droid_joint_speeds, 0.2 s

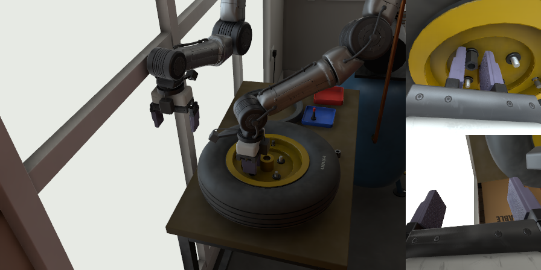R joints 6 1 13 101 -1 -106 -13, 420 -315 252, 0 0 -100, 0 100 0, 94. L joints 30 -12 -72 45 27 -69 147, 388 -121 111, 0 0 -100, -100 6 0, 24. Torso joints 656. Camera 1198 94 837, -74 -32 -59, -33 94 -10

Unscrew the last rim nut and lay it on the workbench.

[0.00, 0.01, 0.01, 0.01, 0.00, -0.01, -0.01, 0.00, 0.14, 0.02, -0.34, -0.01, 0.31, 0.08, -2.03, 0.75, -0.001]
